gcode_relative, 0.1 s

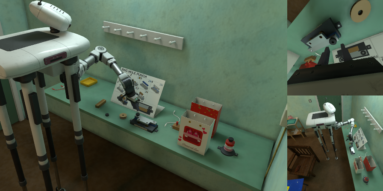R 533 -324 869, 22 -23 -95, 36 92 -14, 36. Base. Camera -726 -1129 1834, 75 44 -50, 53 -85 4

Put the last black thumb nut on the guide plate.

G91 G1 X-0.5 Y4.2 Z2.5 A-2.1 B0.6 C5.6 S36.2
